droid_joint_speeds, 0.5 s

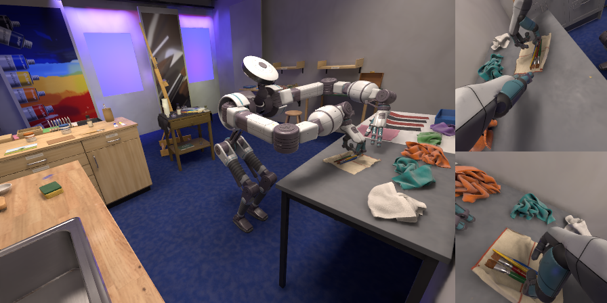R joints 121 14 -84 102 58 -100 101, 707 156 851, -15 9 -98, 94 -28 -17, 13, tips 24 34 133, 26 82 136, 9 54 93. L joints 144 68 -111 90 115 -71 -53, 730 459 864, -8 23 -97, -34 91 24, 35, tips 73 -128 92, 38 -177 119, 6 -189 126. Torso joints 280. Base. Camera 1107 -1068 1407, -72 57 -41, 65 76 -8

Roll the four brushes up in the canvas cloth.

[-0.03, 0.26, 0.07, 0.39, -0.06, 0.08, 0.18, 0.89, 0.000, 0.000, 0.000, 0.000, 0.000, 0.000, 0.000, 0.000, 0.000, 0.00, 0.00, 0.00, 0.00, 0.00, 0.00, 0.00, 0.71, 0.000, 0.000, 0.000, 0.000, 0.000, 0.000, 0.000, 0.000, 0.000, 0.000, 0.000, 0.000, 0.000]
